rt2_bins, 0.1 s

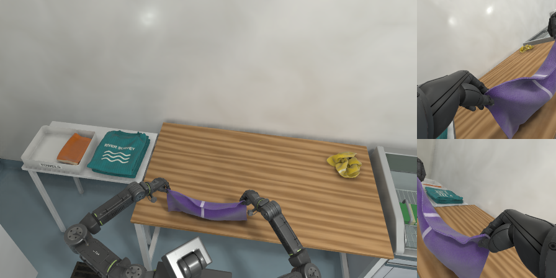R 566 -177 266, 17 44 -88, 89 31 33, 0, tips 12 30 105, 18 43 106, 3 40 106, -11 38 102, -23 40 92. L 570 186 266, 18 -40 -90, -88 34 -33, 0, tips 13 -35 106, 18 -46 106, 4 -44 107, -10 -38 102, -23 -40 92. Base. Camera -382 -96 1651, 69 7 -72, 13 -99 3

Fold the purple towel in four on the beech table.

0 129 127 136 130 133 129 255 128 128 128 128 128 128 128 128 128 128 128 128 128 128 128 129 130 136 127 132 127 255 128 128 128 128 128 128 128 128 128 128 128 128 128 128 128 128 128 128
